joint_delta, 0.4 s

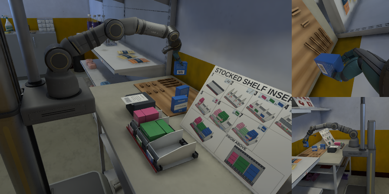R joints -2 59 -2 42 27 45 -92, 720 53 174, 42 -30 -86, 38 92 -14, 30, tips 12 17 105, 18 59 105, 4 59 105. Torso joints 577. Base. Camera 45 -867 495, 40 81 -44, 90 -43 3

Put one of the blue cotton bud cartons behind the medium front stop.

R500501499495499504503485t501509499i500495499m500498499
